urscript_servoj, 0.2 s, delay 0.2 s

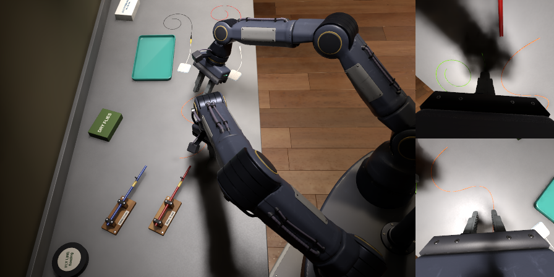R joints -7 57 -7 52 14 61 98, 678 -92 43, 17 46 -87, 97 -22 7, 30. L joints -9 47 17 82 -35 65 -54, 524 63 18, 0 0 -100, 100 -7 0, 0. Torso joints 447. Camera 165 536 1011, 34 -43 -84, -82 -57 -5
servoj([-0.1136, 0.9929, -0.1139, 0.9114, 0.2506, 1.0708, 1.7026]) # right
rq_move(185) # right
servoj([-0.1503, 0.8252, 0.2997, 1.4321, -0.6095, 1.1281, -0.9452]) # left
rq_move(255) # left
set_torso([0.447])

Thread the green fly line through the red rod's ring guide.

servoj([-0.1449, 0.7414, -0.0120, 1.3331, 0.2134, 0.8073, 1.5217]) # right
servoj([-0.1459, 0.7801, 0.3143, 1.4036, -0.5880, 1.1937, -0.9787]) # left
rq_move(254) # left
